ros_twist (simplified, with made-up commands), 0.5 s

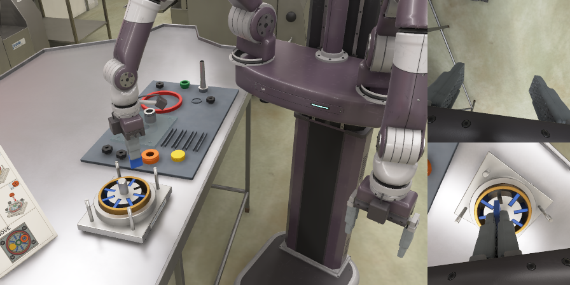R 449 -300 989, 0 0 -100, 41 91 0, 7. L 377 312 993, 0 0 -100, 0 100 0, 94. Base. Camera 1025 430 1630, -64 -52 -56, -61 79 -3

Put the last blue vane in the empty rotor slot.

right_twist: {linear: {x: 0.001, y: 0.003, z: -0.097}, angular: {x: 0.00, y: 0.00, z: 0.00}}
right_gripper: {position: 0.000}
left_twist: {linear: {x: 0.001, y: 0.000, z: 0.000}, angular: {x: 0.00, y: 0.00, z: 0.00}}
left_gripper: {position: 0.094}
cmd_vel: {linear: {x: 0.000, y: 0.000}, angular: {z: 0.000}}
